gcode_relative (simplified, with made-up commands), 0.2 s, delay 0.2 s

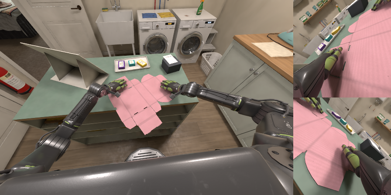R 509 -220 825, 13 5 -99, 93 34 14, 30, tips 55 104 75, 27 143 97, 3 154 101, -18 145 97, -40 123 85. L 558 144 823, 12 -6 -99, -90 42 -14, 32, tips 56 -104 75, 27 -145 95, 4 -156 98, -16 -146 97, -40 -123 85. Base. Head -6 55. Camera 92 -9 1403, 57 -6 -82, -11 -99 0

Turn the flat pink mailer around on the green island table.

T1 G91 G1 X20.7 Y28.1 Z0.3 A-0.1 B0.1 C1.5 S25.9
T2 G91 G1 X-33.1 Y21.6 Z-0.2 A-0.3 B0.3 C0.6 S16.4
T2 M100 (index) 0.5 2.2 1.1
T2 M100 (middle) 0.7 -1.1 -0.7
T2 M100 (ring) -0.1 1.2 1.1
